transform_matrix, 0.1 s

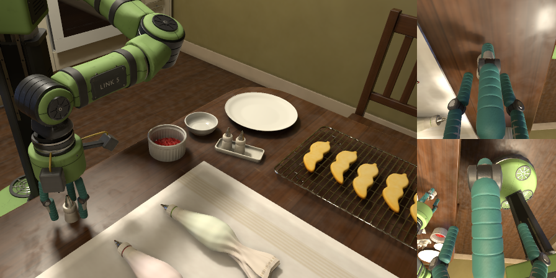R 477 2 295, 0 0 -100, 0 -100 0, 102. L 480 269 28, 0 0 -100, -43 -90 0, 45. Camera 975 457 551, -80 10 -59, 8 100 6
right matrix: 1.000 0.000 0.000 0.477 0.000 -1.000 0.000 0.002 0.000 0.000 -1.000 0.295; gripper: 0.102
left matrix: 0.902 -0.431 -0.004 0.480 -0.431 -0.902 0.002 0.269 -0.004 0.000 -1.000 0.028; gripper: 0.045

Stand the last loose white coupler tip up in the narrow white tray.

left matrix: 0.902 -0.431 -0.003 0.480 -0.431 -0.902 0.002 0.269 -0.004 0.000 -1.000 0.028; gripper: 0.020
